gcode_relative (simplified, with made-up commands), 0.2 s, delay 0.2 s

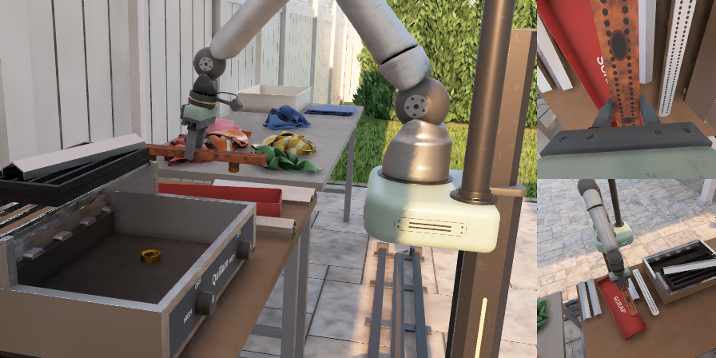R 575 -36 142, 19 1 -98, 3 100 2, 44. Camera 111 1259 441, 20 -95 -26, -98 -21 3

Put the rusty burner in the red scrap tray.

G91 G1 X1.8 Y-16.3 Z-23.4 A0.1 B0.0 C3.2 S33.7
